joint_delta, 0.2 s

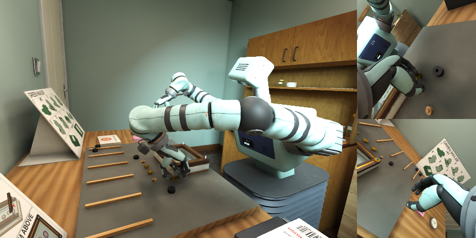R joints 151 105 -103 130 -117 90 -150, 492 -280 974, 0 0 -100, 100 0 0, 28, tips 13 19 104, 20 59 105, 5 60 105. L joints 127 30 -106 53 -97 144 -26, 570 72 850, 0 0 -100, 97 -24 0, 7, tips 15 -25 91, 15 -52 91, 6 -38 54. Torso joints 85. Base. Camera 783 514 1131, -43 -88 -19, -90 43 5

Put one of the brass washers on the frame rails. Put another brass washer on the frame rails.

R500500500500500500500501t500500500i500500500m500500500 L515501490497499518482493t500496499i501503499m500500500 B500500500
